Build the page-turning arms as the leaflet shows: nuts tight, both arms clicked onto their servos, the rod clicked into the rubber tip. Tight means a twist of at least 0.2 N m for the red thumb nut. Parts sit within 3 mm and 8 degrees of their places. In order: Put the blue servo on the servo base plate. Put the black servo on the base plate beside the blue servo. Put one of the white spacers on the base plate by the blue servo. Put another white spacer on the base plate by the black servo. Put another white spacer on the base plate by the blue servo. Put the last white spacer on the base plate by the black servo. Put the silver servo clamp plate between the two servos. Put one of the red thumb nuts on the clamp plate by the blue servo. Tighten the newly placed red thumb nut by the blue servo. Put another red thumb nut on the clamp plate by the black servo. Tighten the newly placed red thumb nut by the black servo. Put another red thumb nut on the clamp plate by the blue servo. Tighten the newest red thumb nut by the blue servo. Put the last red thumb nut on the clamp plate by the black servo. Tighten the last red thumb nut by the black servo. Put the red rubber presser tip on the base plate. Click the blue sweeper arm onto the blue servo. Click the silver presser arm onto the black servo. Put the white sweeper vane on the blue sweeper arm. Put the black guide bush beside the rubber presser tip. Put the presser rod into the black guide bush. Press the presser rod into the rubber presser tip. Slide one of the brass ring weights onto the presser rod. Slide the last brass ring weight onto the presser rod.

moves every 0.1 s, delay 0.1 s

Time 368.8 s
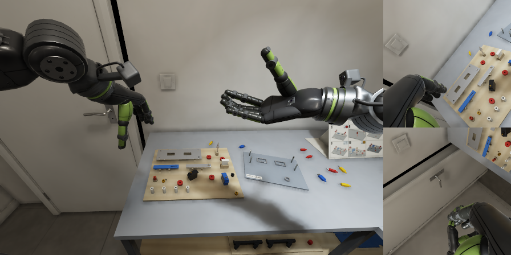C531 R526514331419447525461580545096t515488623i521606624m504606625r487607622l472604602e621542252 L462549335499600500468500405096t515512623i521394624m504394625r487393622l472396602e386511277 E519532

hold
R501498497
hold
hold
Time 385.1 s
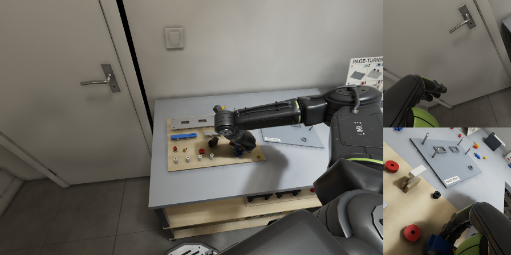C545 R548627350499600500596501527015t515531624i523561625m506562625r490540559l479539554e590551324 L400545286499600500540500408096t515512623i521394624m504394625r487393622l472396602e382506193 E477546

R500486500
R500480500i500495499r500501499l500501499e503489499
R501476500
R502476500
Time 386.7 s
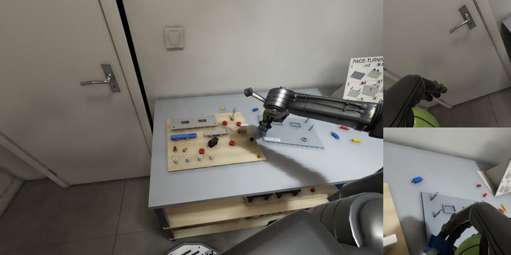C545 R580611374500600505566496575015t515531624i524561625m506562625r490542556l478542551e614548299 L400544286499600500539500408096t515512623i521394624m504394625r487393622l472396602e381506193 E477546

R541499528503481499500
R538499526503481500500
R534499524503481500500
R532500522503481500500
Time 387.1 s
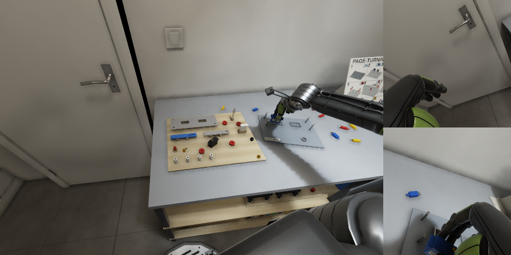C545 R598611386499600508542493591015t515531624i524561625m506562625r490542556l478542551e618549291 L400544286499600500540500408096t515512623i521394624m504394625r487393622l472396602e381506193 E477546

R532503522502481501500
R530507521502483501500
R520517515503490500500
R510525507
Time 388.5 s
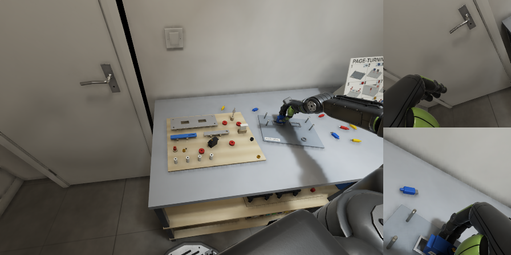C545 R613623397496599512516489598015t515531624i524561625m506561625r490543556l478542551e615550297 L400544286499600500540500408096t515512623i521394624m504394625r487393622l472396602e381506193 E477546

hold
hold
R498500501
R496502503500501501500
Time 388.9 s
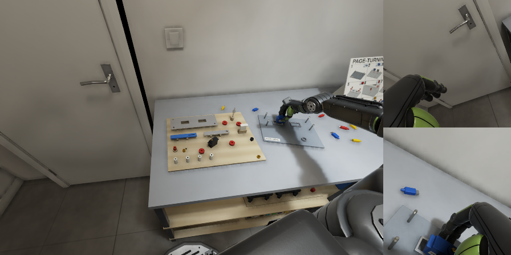C545 R612623397496599512516489598015t515531624i524561625m506561625r490543556l478542551e615550297 L400544286499600500540500408096t515512623i521394624m504394625r487393622l472396602e381506193 E477546

R496503504
R496502503501501501500
R498500501
hold
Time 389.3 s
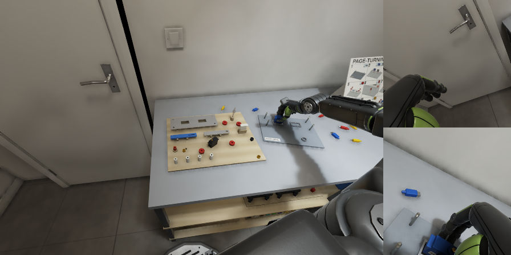C545 R611625398494599512517489598015t515531624i524561625m506561625r490543556l478542551e614550299 L400544286499600500540500408096t515512623i521394624m504394625r487393622l472396602e381506193 E477546

hold
R499498500
hold
hold
R499499500500499500500
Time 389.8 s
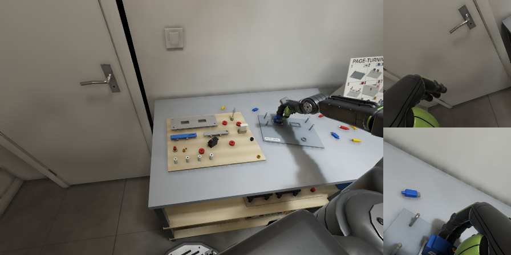C545 R611625399494599512517489598015t515531624i524561625m506561625r490543556l478542551e614550299 L400544286499600500540500408096t515512623i521394624m504394625r487393622l472396602e381506193 E477546

R499500500
R499501499
R500500498
R501499497
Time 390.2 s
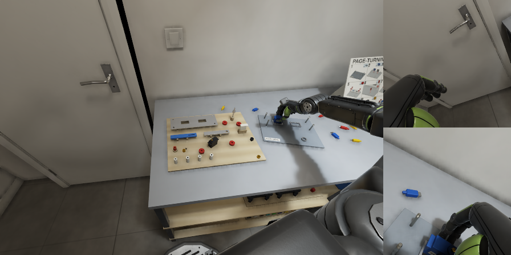C545 R611626399494599512516489598015t515531624i524561625m506561625r490543556l478542551e614550300 L400544286499600500540500408096t515512623i521394624m504394625r487393622l472396602e381506193 E477546

hold
R500499498
R499499499498500499500
R499499501495500498500
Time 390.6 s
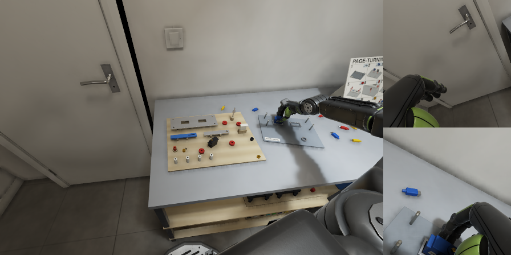C545 R611626398494599512516489598015t515531624i524561625m506561625r490543556l478542551e614550299 L400544286499600500540500408096t515512623i521394624m504394625r487393622l472396602e381506193 E477546

R499499502494500498500
R499499502494500498500
R498499501496500498500
R499500500498500499500
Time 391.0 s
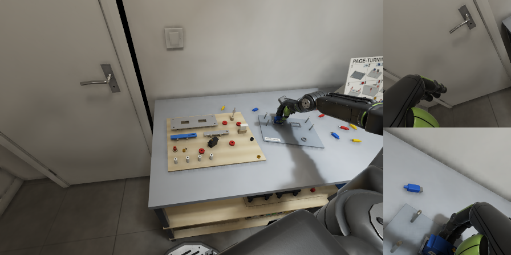C545 R611626399497600503516497599015t515531624i524561625m506561625r490543556l478542551e611551303 L400544286499600500540500408096t515512623i521394624m504394625r487393622l472396602e381506193 E477546

R499501500499500499500
R499502500499500499500
hold
hold
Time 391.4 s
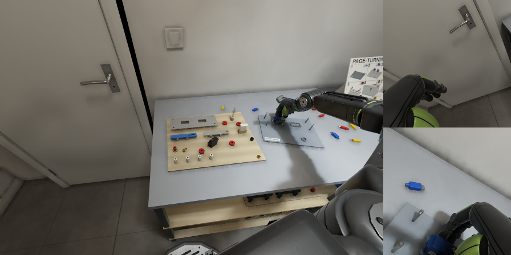C545 R611628399498600502516499599015t515531624i524561625m506561625r490543556l478542551e610551305 L400544286499600500540500408096t515512623i521394624m504394625r487393622l472396602e381506193 E477546

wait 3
R500498499
hold
hold
Rt500508498i499495499m500497499
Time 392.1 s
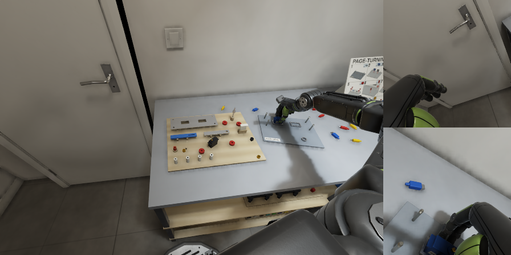C545 R611628399498600501516499599015t515531624i524561625m506561625r490543556l478542551e610551305 L400544286499600500540500408096t515512623i521394624m504394625r487393622l472396602e381506193 E477546

Rt500503500i500498500m500499500
Rt500499500i500501500m500501500
Rt500497500i500503500m500503500
Rt500495500i500505500m500505500
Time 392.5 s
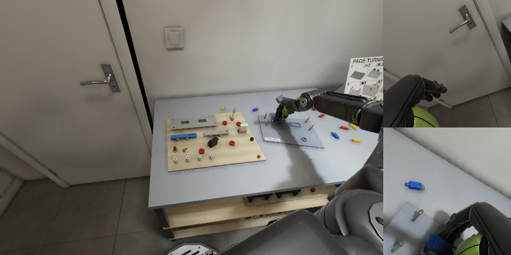C545 R611628399498600501516499599018t515529624i524562626m506563625r490543556l478542551e610551305 L400544286499600500540500408096t515512623i521394624m504394625r487393622l472396602e381506193 E477546

Rt500493500i500508500m500508500r500498504l500498504
Rt500496500m500506500r500499504l500499503
Rr500498507l501498506
R499496499
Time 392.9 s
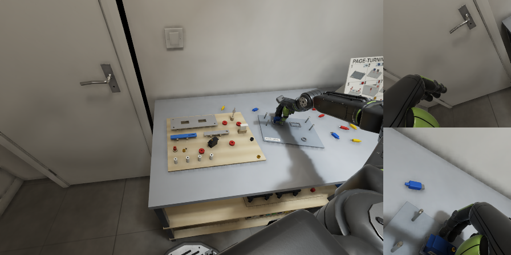C545 R611628399498600501516499599031t515523624i524570626m506570625r490541559l478540554e610551305 L400544286499600500540500408096t515512623i521394624m504394625r487393622l472396602e381506193 E477546

R499483499r500500504l500500503
R498469498t500499500m500501500r500500502l500500502
R492468496500501500500i499501500r500500502
R483475493500503500500t500496500i499504500m500504500
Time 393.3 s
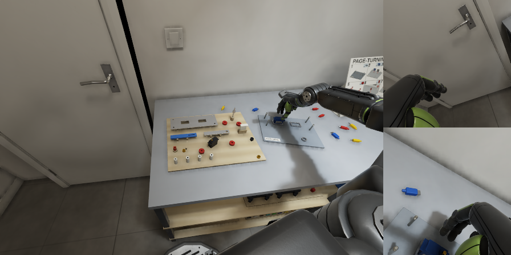C545 R610619399498600502516499599032t515523624i524571626m506571625r490541564l478539558e612550302 L400544286499600500539500408096t515512623i521394624m504394625r487393622l472396602e381506193 E477546

R472485488499506500500m500503500r500500502l501500501
R465492485499509500500t500494500i500505500m500505500
R463496485500510500500t500496500
R463498484500510500500t500495500i500505500m500505500
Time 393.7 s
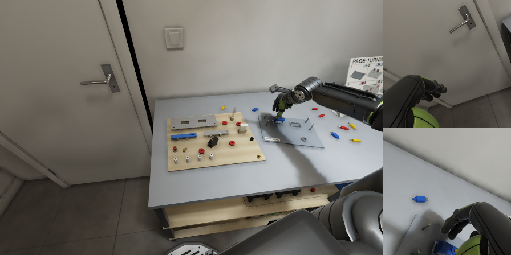C545 R598614394498600501526499596042t515518624i523576626m507575625r490541566l479539559e614549299 L400544286499600500540500408096t515512623i521394624m504394625r487393622l472396602e381506193 E477546

R461499483500510500500
R459499483500510500500t500496500i500504500m500504500
R456499481500510500500t500497500m500503500
R452499480499510500500t500495500i500504500m500504500e488497519
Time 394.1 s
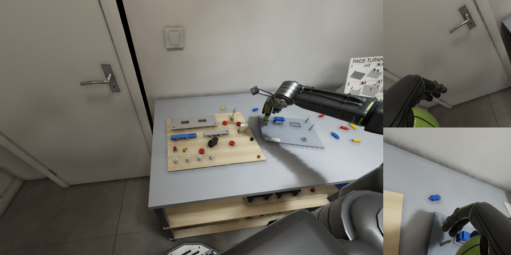C545 R581614387499600502541499591051t515514624i523580626m507580625r490541566l479539559e614549300 L400544286499600500540500408096t515512623i521394624m504394625r487393622l472396602e381506193 E477546

R450500479499510500500e484496524
R448500479499510500500t500495500i500505500m500504500e480497527
R450499479499511500500e477499528
R452499479500511500500t500497500i500503500m500504500e473499529
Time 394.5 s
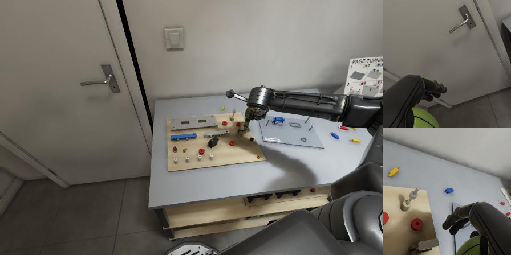C545 R559614377499600501554499584061t515509624i523585626m507584625r490541566l479539559e607548309 L400545286499600500540500408096t515512623i521394624m504394625r487393622l472396602e381506193 E477546

R456499481500510500500i500502500e471499528
R459499482499510500500e469500526
R462499483499510500500e467501525
R463500484499510500500e466501523
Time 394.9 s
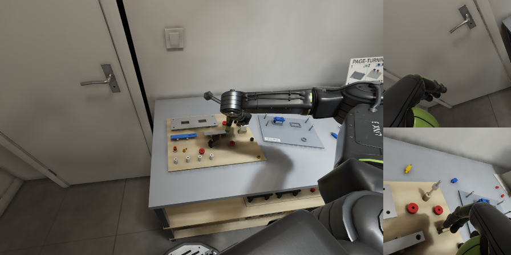C545 R540614369500600501567499574065t515507624i523587626m507587625r490541566l479539559e594548321 L400545286499600500540500408096t515512623i521394624m504394625r487393622l472396602e382506193 E477546

R462500484499510500500e462501522
R462501483499509500500
R473508487500506500500
R486515493500503500500
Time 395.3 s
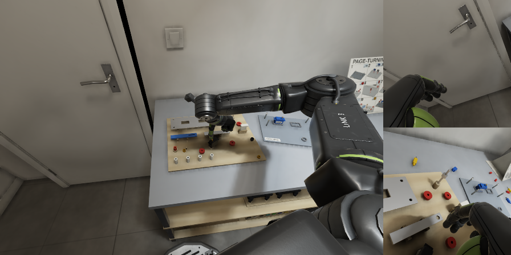C545 R524615363500600501577500564065t515507624i523587626m507587625r490541566l479539559e579548330 L400545286499600500540500408096t515512623i521394624m504394625r487393622l472396602e382506193 E477546

R496512497
hold
hold
hold
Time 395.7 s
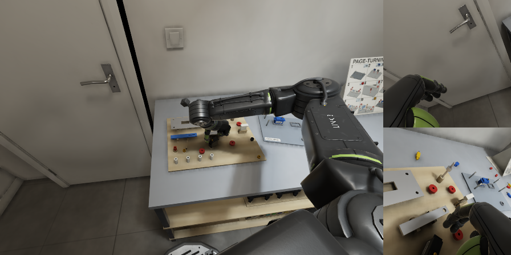C545 R522619362500600500578499563065t515507624i523587626m507587625r490541566l479539559e574551332 L400544286499600500540500408096t515512623i521394624m504394625r487393622l472396602e382506193 E477546

hold
hold
R501499500
hold
R501500500
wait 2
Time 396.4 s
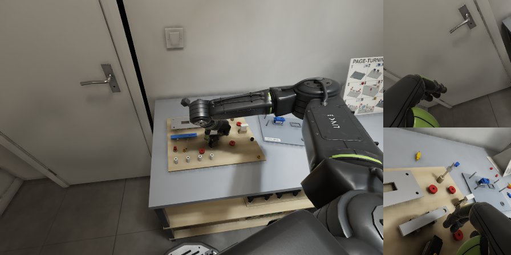C545 R523619362500600500578500563065t515507624i523587626m507587625r490541566l479539559e574551332 L400545286499600500540500408096t515512623i521394624m504394625r487393622l472396602e382506193 E477546

hold
R501509499500501500500
R501520500
R501521500500501501500
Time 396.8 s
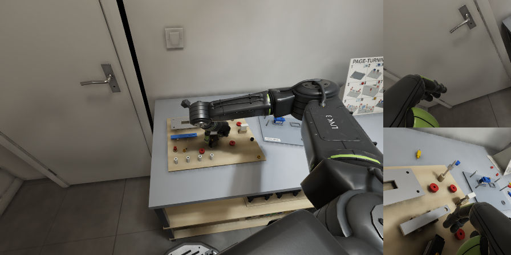C545 R523622362500600500578500562065t515507624i523587626m507587625r490541566l479539559e574552332 L400545286499600500540500408096t515512623i521394624m504394625r487393622l472396602e382506193 E477546

R500515500
R501508499
hold
hold
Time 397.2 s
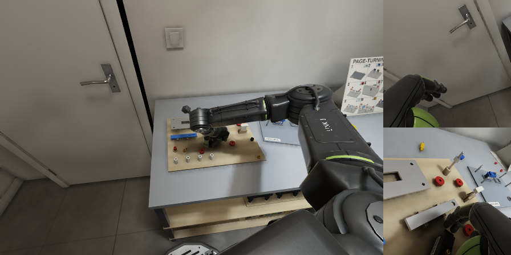C545 R523628362500600500579500562065t515507624i523587626m507587625r490541566l479539559e573556332 L400545286499600500540500408096t515512623i521394624m504394625r487393622l472396602e382506193 E477546

Rt500506500i500496500m500495500
hold
Rt500506500i500496500m500495500
Rt500505500i500496500m500495500
Rt500504500i500495500m500495500
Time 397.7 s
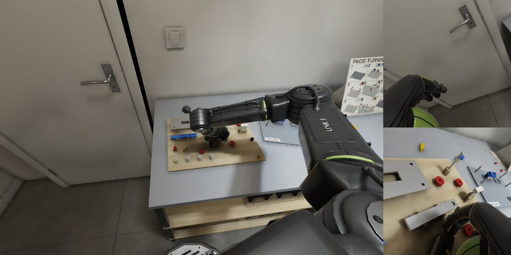C545 R523628362499600500579500562056t515512624i523584626m507583625r490541566l479539559e573556332 L400545286499600500540500408096t515512623i521394624m504394625r487393622l472396602e382506193 E477546

Rt500504500m500495500
Rt500499500i500495500m499500500
Rt500501500i500499500m500499500
Rt501506499i500498499m500497499r500500499l500500499
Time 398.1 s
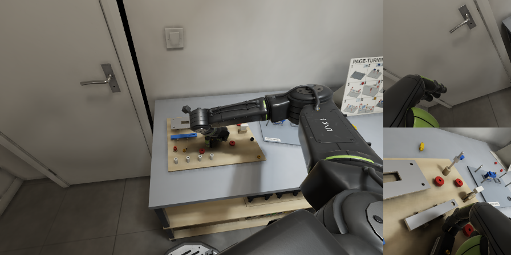C545 R523628362499600500579500562051t515514624i523579626m506579626r490541566l479539559e573556332 L400545286499600500540500408096t515512623i521394624m504394625r487393622l472396602e382506193 E477546

Rt501512499i500497500m500495499r500500497l500500497
Rt501513499i500495500m500494499
Rt500512499i499493499m500495499r500500497
Ri499490499m500495499r500500497l501501498
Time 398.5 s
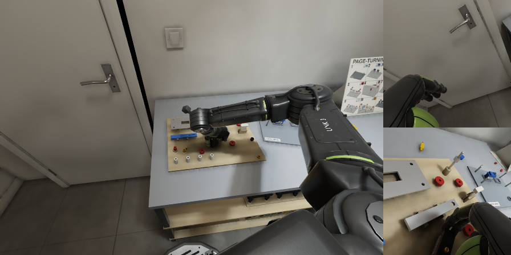C545 R523628362499600500579500562046t515517624i524580626m506576625r490541564l479539557e573556332 L400545286499600500540500408096t515512623i521394624m504394625r487393622l472396602e382506193 E477546

Rl501501498
Rr500500497l501501498
Rt502511498i500493499r500500497l500500498
R500496499
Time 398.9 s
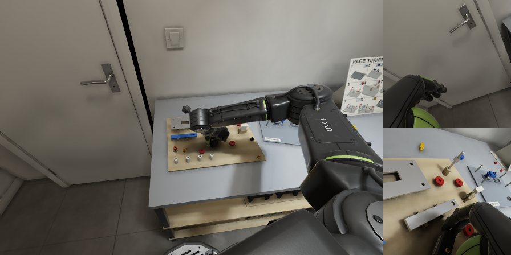C545 R523628362499600500579500562044t514517624i524578625m506575625r490541561l479540555e573556332 L400545286499600500540500408096t515512623i521394624m504394625r487393622l472396602e382506193 E477546

R500493499r500501497l500500498
R501489500500497500500e502491500
R502486500500493500500
R504486499500488500500r500501499l500501499
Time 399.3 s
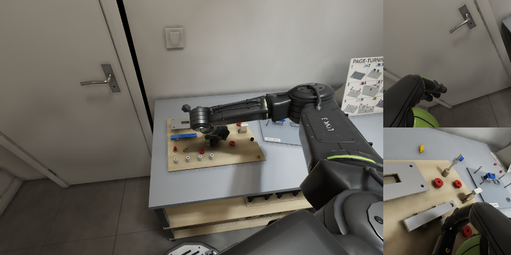C545 R523626362500600500578500563044t515517624i524577625m506575625r490541558l479540552e574554332 L400545286499600500540500408096t515512623i521394624m504394625r487393622l472396602e382506193 E477546

R505489498500483500500
R506492498500481500500
R505492499500481500500r499501499l500501499
R505492499500481500500
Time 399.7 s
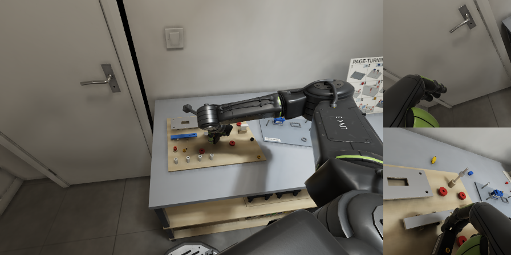C545 R524621362500600500561500579044t515517624i524577625m506575625r490542557l478541551e581551329 L400545286499600500539500408096t515512623i521394624m504394625r487393622l472396602e382506193 E477546

R506491499500482500500
R506490499501482500500
R506490498501481500500e522493486
R506490498500481500500e522493485
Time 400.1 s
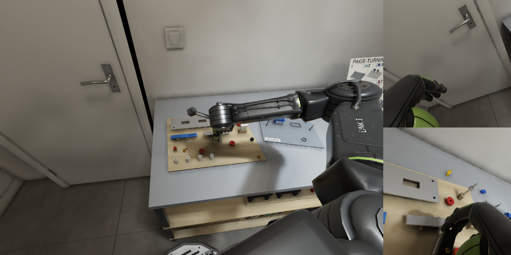C545 R526618362500600500536500593044t515517624i524577625m506575625r490543556l478542551e590549324 L400545286499600500539500408096t515512623i521394624m504394625r487393622l472396602e382506193 E477546

R506490499500481501500e521495484 Le501499500
R505492499500481500500
R505492498500482500500
R505492498500482500500
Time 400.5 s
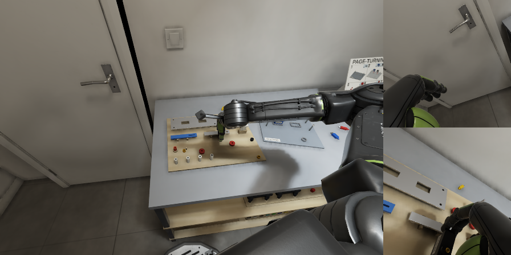C545 R529615361500600500508500600044t515517624i524577625m506575625r490543556l478542551e599547318 L400545286499600500539500408096t515512623i521394624m504394625r487393622l472396602e382506193 E477546

R505492499500482501500
R503494499500489501500
hold
hold
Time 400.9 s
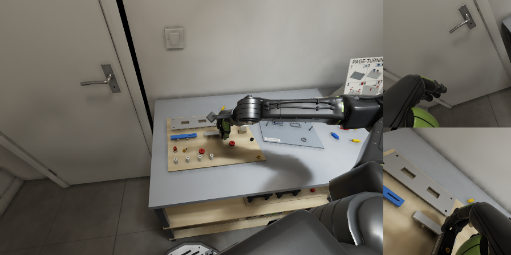C545 R530612361499600500484500599044t515517624i524577625m506575625r490543556l478542551e605546311 L400545286499600500540500408096t515512623i521394624m504394625r487393622l472396602e382506193 E477546

hold
B499498500
B498492500
B495483499
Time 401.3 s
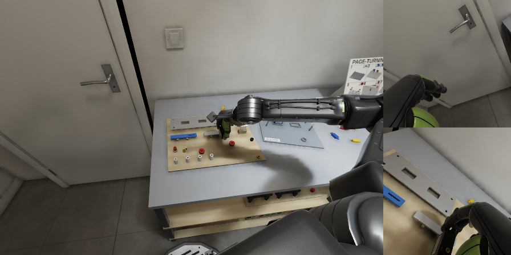C545 R531612361499600500484500599044t515517624i524577625m506575625r490543556l478542551e606546311 L400545286499600500539500408096t515512623i521394624m504394625r487393622l472396602e382506193 E477546

R503500500500500500500 B492474499
B489465499
B487458499
B486451498
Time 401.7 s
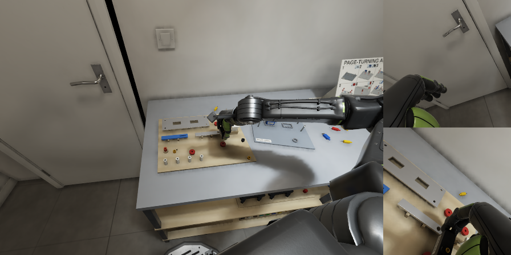C545 R531612361500600500484500599044t515517624i524577625m506575625r490543556l478542551e604546311 L401545286499600500539500408096t515512623i521394624m504394625r487393622l472396602e381506193 E477546

B484446498
B483443498
B482440498
B482438498
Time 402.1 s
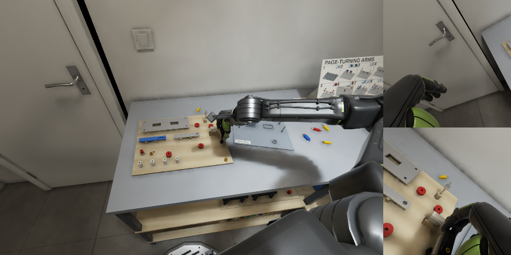C545 R530612361500600500484500599044t515517624i524577625m506575625r490543556l478542551e602546311 L400545286499600500539500408096t515512623i521394624m504394625r487393622l472396602e379506192 E477546

B481438498
B482440498
B483442498
B484446498
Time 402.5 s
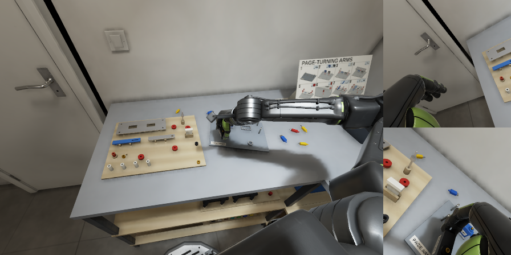C545 R530612361499600500484500599044t515517624i524577625m506575625r490543556l478542551e601546311 L400545286499600500540500408096t515512623i521394624m504394625r487393622l472396602e378506192 E477546

Rt502512499i498493499m500497500 B485451498
B487457498
B489464499
B492472499
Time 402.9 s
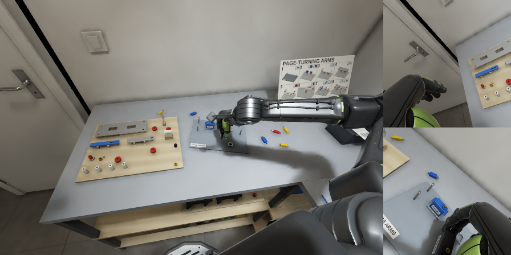C545 R530612361499600500484500599044t516517624i523577625m507575625r490543556l478542551e604546311 L399545286499600500540500408096t515512623i521394624m504394625r487393622l472396602e380506192 E477546

B494481499
B497490500
hold
hold
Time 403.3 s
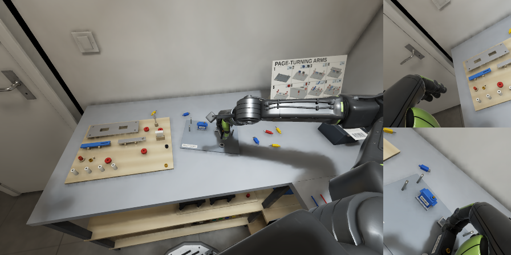C545 R529612361499600500484500599044t516517624i523577625m507575625r490543556l478542551e603546311 L399545286499600500540500408096t515512623i521394624m504394625r487393622l472396602e380507192 E477546

hold
hold
hold
hold
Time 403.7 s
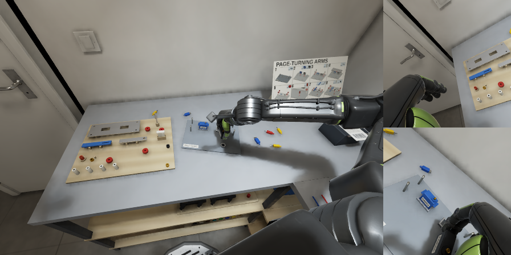C545 R530612361500600500484500599044t516517624i523577625m507575625r490543556l478542551e605546311 L400545286499600500540500408096t515512623i521394624m504394625r487393622l472396602e382506193 E477546

hold
hold
Rt500511498i500493499
hold
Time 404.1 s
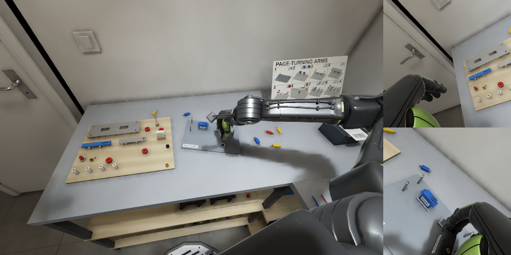C545 R530612361500600500484500599044t516517624i523577625m507575625r490543556l478542551e605546311 L400545286499600500539500408096t515512623i521394624m504394625r487393622l472396602e382506193 E477546

R500497505500496500500
R500493515500488500500
R500490522499483501500
R500490524499481501500
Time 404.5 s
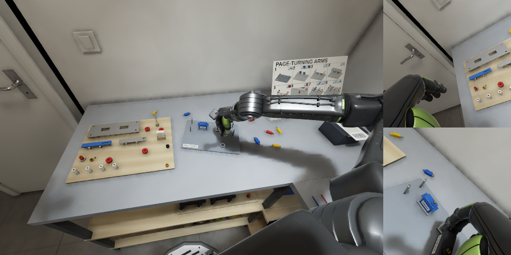C545 R530610366500600500473500596044t515517624i523577625m507575625r490543556l478542551e605546311 L400545286499600500540500408096t515512623i521394624m504394625r487393622l472396602e382506193 E477546

R500490525500481501500
R500489527500481501500
R501490527500481501500
R502492525500481501500
